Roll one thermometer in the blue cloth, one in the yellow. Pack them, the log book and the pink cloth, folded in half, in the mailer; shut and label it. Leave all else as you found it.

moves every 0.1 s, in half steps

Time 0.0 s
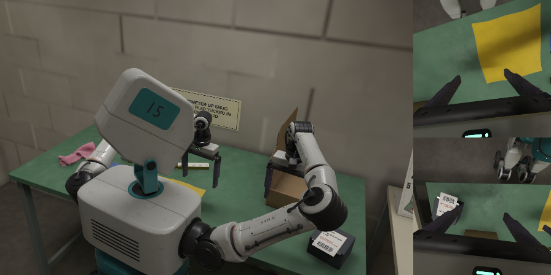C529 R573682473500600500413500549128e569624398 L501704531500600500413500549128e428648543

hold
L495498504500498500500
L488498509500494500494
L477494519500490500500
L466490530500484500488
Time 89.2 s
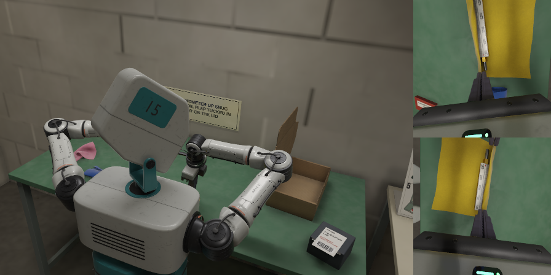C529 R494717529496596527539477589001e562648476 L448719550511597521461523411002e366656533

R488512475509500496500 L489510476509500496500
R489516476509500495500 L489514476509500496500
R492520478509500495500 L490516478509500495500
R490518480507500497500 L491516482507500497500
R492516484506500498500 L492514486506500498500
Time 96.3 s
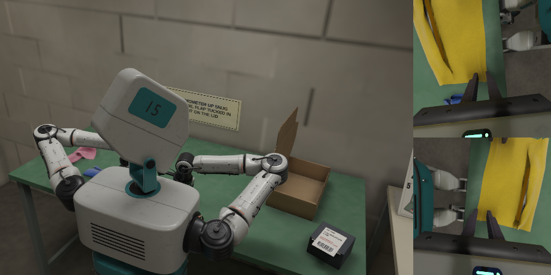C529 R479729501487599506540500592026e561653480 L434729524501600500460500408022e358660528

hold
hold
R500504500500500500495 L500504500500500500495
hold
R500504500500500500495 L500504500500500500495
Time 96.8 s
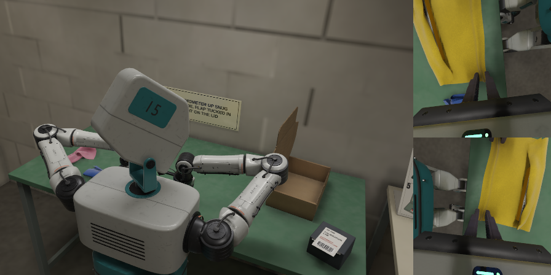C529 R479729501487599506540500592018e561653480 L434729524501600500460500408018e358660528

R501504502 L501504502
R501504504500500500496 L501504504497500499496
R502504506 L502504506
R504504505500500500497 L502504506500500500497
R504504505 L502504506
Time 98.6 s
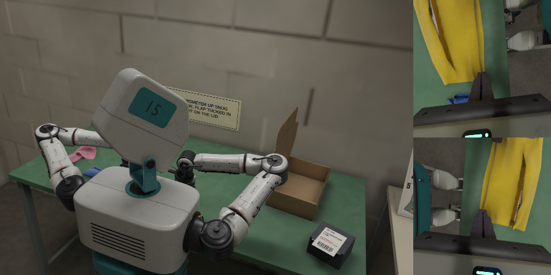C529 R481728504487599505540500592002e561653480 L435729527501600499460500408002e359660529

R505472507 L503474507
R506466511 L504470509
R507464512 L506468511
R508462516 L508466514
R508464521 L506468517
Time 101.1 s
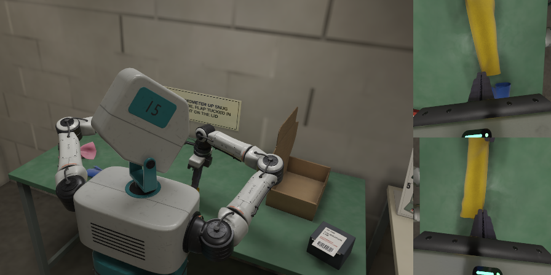C529 R496719539488599505540500592002e558656483 L448721558501600499460500408002e376656537

R502536506e503510501 L501532502
R501530502 L499528498
R500522500 L499520498
R502514499 L499514498
R502508499
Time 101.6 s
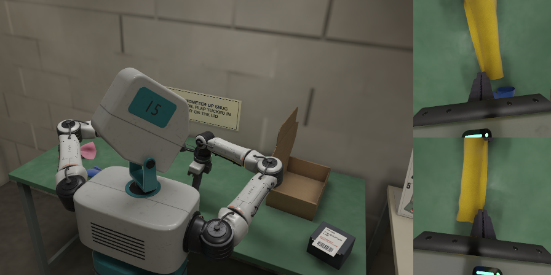C529 R496727540488599506540500592002e558659483 L449727557501600499460500408002e375659537

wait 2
R500500500
hold
L501500502
R501500502 L501500504
R501500504 L502500506
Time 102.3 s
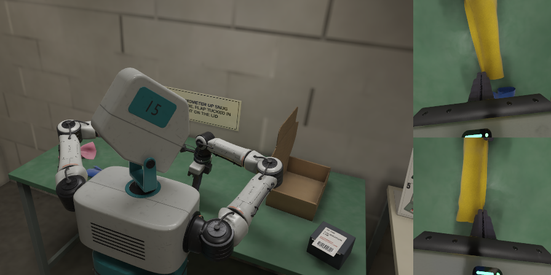C529 R496727540488599506540500592002e558659484 L449727558501600499460500408002e375659537

R501500504500500500510 L504500509500500500510
R504500505500500500506 L504500511500500500506
R505498507500500500513 L504500509500500500513
R503498507 L504498509
R501498508500500500514 L504496509500500500510
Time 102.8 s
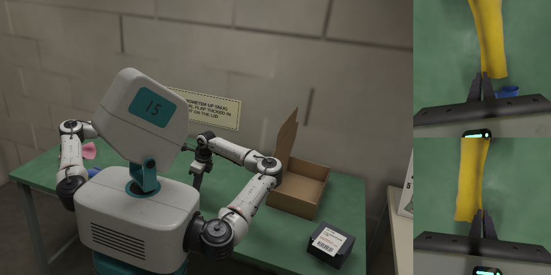C529 R497727542488599506540500592006e558659484 L450727561501600499460500408006e377659538

R503496507 L505496509
R503496507500500500519 L505496507502500499519
R502494506 L502496506
R501494504 L502494506500500500500
R501490504 L501488504
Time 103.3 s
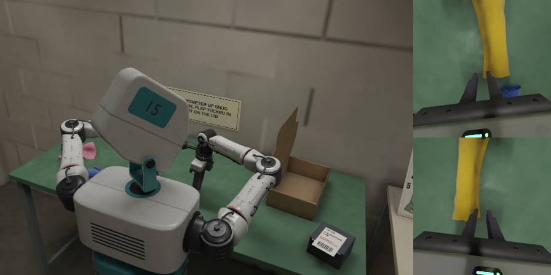C529 R498725544488599505540500592025e557659484 L451726562501600499460500408025e378659538

R501482504500500500503 L501482504500500500503
R501472502 L501474504
R500468500 L501468502e505480496
R500466500 L501466502
R500468500 L501468502
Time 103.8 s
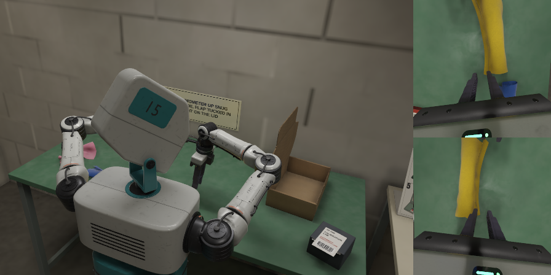C529 R498718544487599505540500592028e556656484 L451719563502600499460500408028e379655538

R500476500 L503476501
R500484500 L501486502
L500494500
L500498500
hold
hold
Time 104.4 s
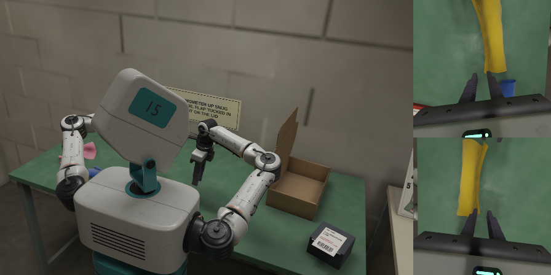C529 R498714544488599505540500592028e556654484 L451715563502600499460500408028e380654538

R504498494501500502503 L496498500500500500503
R510496486501500502504 L494496500500500500506
R518490474501502502500 L489492500499500498500
R524488463501502504506 L483490500499500498509
R532484449502504506500 L477488500499500498500
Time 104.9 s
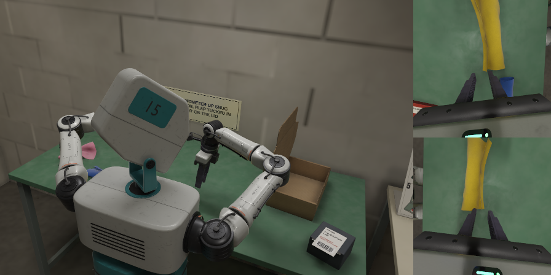C529 R503712537485599507541500591034e562654479 L448713563503600499460500408037e377654537

R539480440502504506500 L473484502499500496504
R544478436502504506500 L471482502499500496500
R546478434503504507504e556496428 L468482501499500496505
R545478432503504507500 L467484502
R545478432502504506500 L467484502497500497504
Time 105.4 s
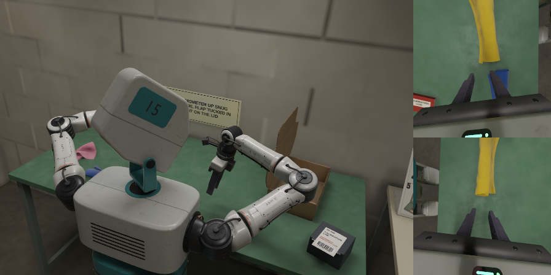C529 R515706519479597512545499589038e578653460 L439708564506600498460500408050e369654534

R548480435500504506500 L468484501497500497500
R554482439500504504504 L468484501499500496503
R559486441500502504500 L468488499499500496500
R563488446499502503500 L465492498498500494504
R567492451 L463494499496502495500
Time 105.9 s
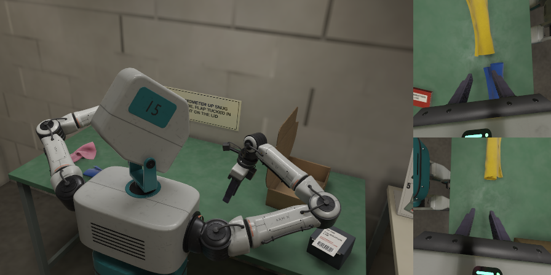C529 R531702503476596514548500588042e588658437 L430705564511599496460501408057e361656529

R570494454498500501503 L463494499496502495504
R573496455 L465496498497500493500
R575496455 L464496496497500493503
R573496455499500498500 L463496497496500495500
R573498455499500498504 L463496499496500495504
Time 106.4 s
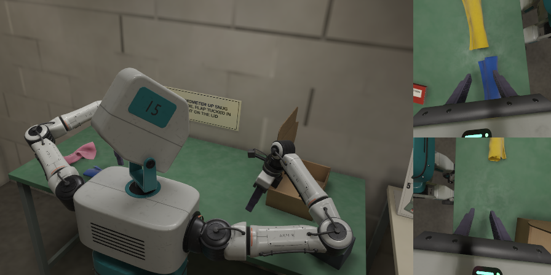C529 R549701492475596514548500588045e591665418 L421704563516598493459500409064e353659524

R574498459 L465496498498502494500
R574496464 L464496496498502494503
R576496475 L467498497496500495500
R576498491 L471500498497500497500
R574500508 L477504496499500498500
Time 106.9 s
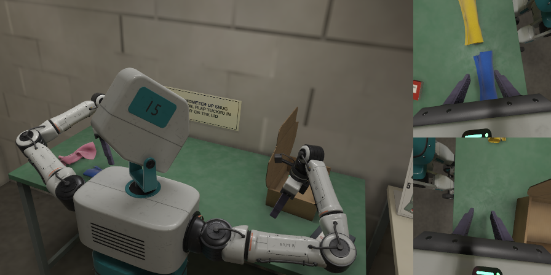C529 R571700485475596514548500588049e590669408 L411703562522597490459500409071e347662519

R571500523e501486521 L479506495499500498504
R566502539 L482506498
R561502554 L487508499
R552506564 L490510497
R545506573 L490510497
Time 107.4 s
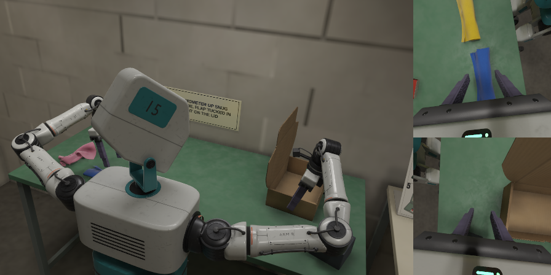C529 R588701498475596513548501588049e591665419 L408705561522597490459500409075e344664517

R539506575 L489510500
R536504572 L492510501
R530504563 L494508500
R524504553 L496506500
R518502536 L497504499
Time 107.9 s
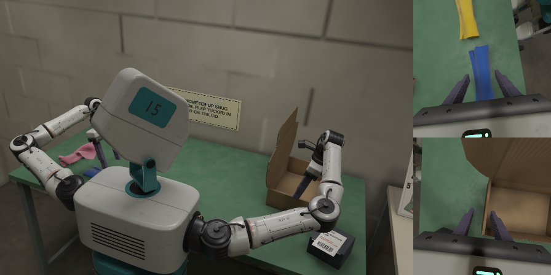C529 R596702514475596513548501588049e589662438 L406707561522597490459500409075e343665515

R511502524 L497502499
R505502513
hold
hold
hold
R500504500
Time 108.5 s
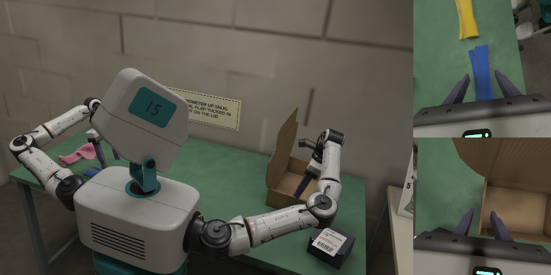C529 R597702516476596513548500588049e588661441 L405708561522597490459500409075e342666515

R500508500
R498516501
R498524501500500500497
R497532499
R497536499
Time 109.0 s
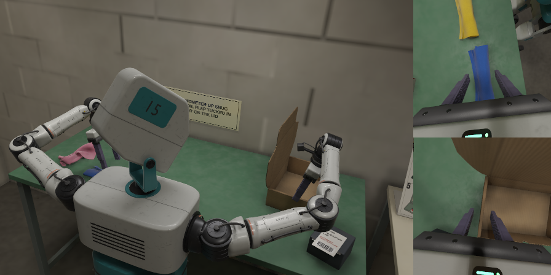C529 R597707516476596513548500588049e589664439 L405708561522597490459500409075e342666515

R496536501
R496536501500500500495
R497532499e502504489
R498528501
R498518501
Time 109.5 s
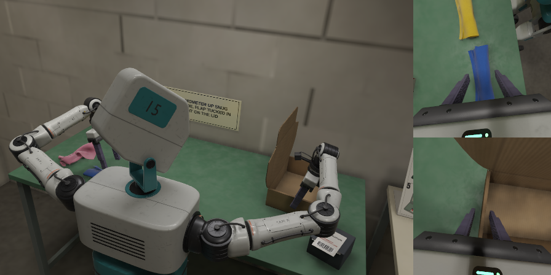C529 R596716516476596513548500588042e590666437 L405708561522597490459500409075e342666515

R500512500
R500506500
hold
hold
hold
R500500500500500500495
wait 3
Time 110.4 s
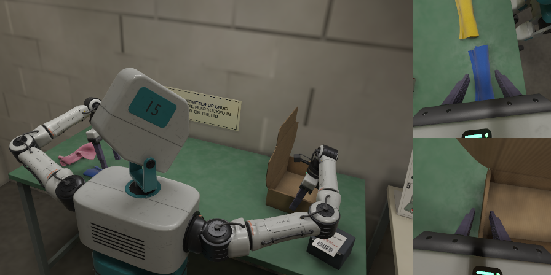C529 R596718516476596513548500588042e590667437 L405708561522597490459500409075e342666515

hold
hold
R500500500500500500495
hold
R500500500500500500495
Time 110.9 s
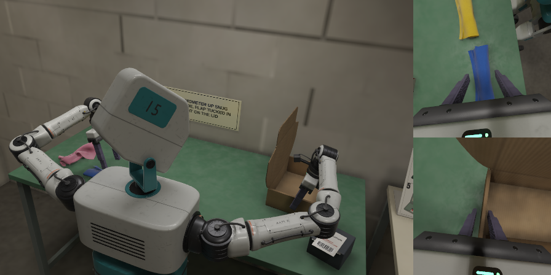C529 R596718516476596513548500588032e590667437 L405708561522597490459500409075e342666515

hold
R500500500500500500495
hold
R500500500500500500495
hold
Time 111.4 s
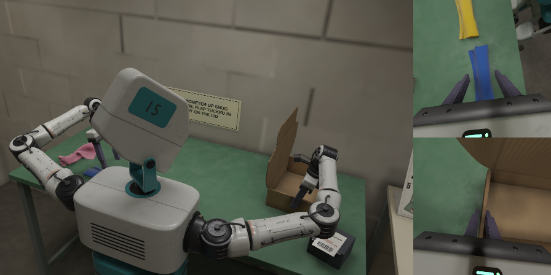C529 R596718516476596513548500588017e590667437 L405708561522597490459500409075e342666515

R500500500500500500495
hold
R500500500500500500496
hold
R502500499500500500497
hold
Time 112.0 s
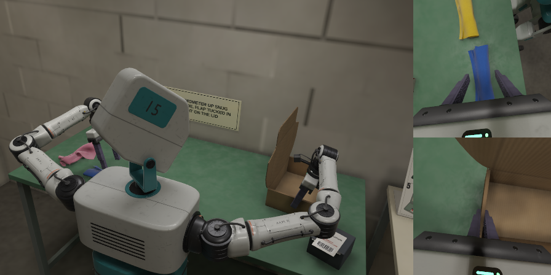C529 R596718516476596513548500588009e590667437 L405708561522597490459500409075e342666515

R500500500
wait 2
R497500503500502500500
R493500505500504500500
R489498506500508500500
R486498508500510500500
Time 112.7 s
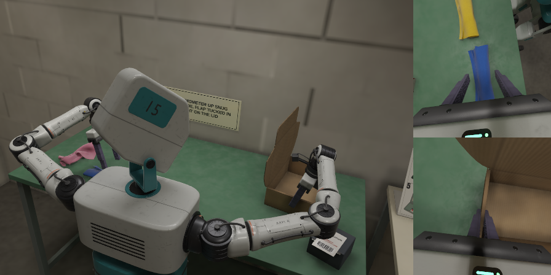C529 R594718517477596514551500586009e590667437 L405708561522597490459500409075e342666515

R479498512500514500500
R474498516500518500500
R471496519500520500500
R465496522500522500500
R462498525501524502500
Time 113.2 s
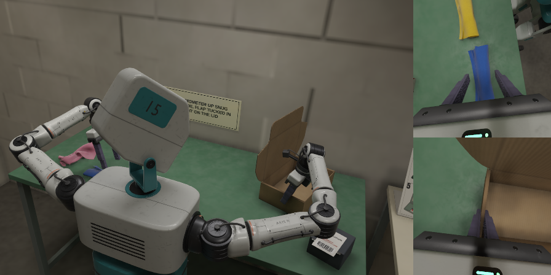C529 R586718522480596518566500575009e590666437 L405708561522597490459500409075e342666515

R462498525501524502500
R462498523500524500500
R462498523500524500500
R462500523500524500500
R464500522502524499500
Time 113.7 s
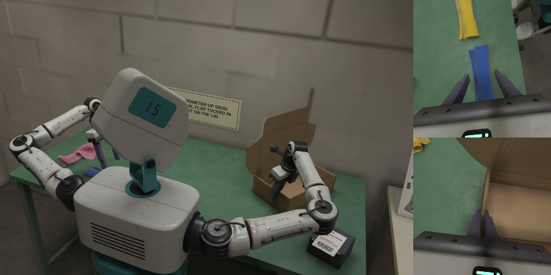C529 R576717529485596522582500557009e589666440 L405708561522597490459500409075e342666515

R464500524503524501500
R462498525501524502500
R462498523500524500500
R462500523500524500500
R462500525502524499500e491488522
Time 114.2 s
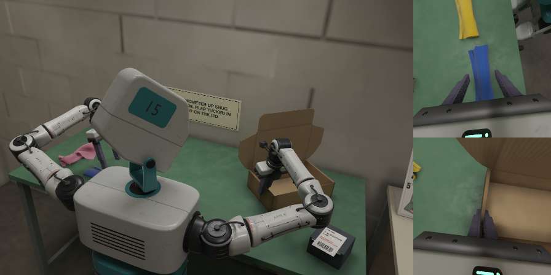C529 R565718535490596526593500536009e587664445 L405708561522597490459500409075e342666515

R462500525502526499500e490482523
R462498523501526502500e488486526
R462498523501524502500
R464500522500524500500
R462500523500524500500
